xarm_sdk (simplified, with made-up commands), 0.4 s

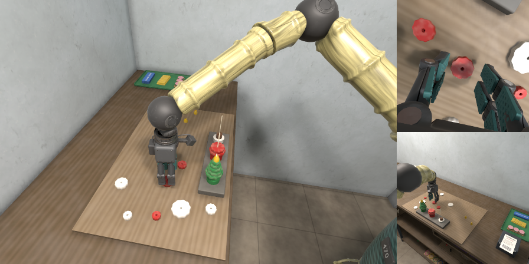R 775 -6 59, 0 0 -100, -42 91 0, 51. Camera 519 374 607, 30 -71 -64, -90 -42 5
arm.set_servo_cartesian([774.7, -6.5, 59.4, 180.0, 0.3, -154.9])
arm.set_gripper_position(387)

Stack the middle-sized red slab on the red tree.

arm.set_servo_cartesian([774.6, -6.8, 34.4, 180.0, 0.2, -155.4])
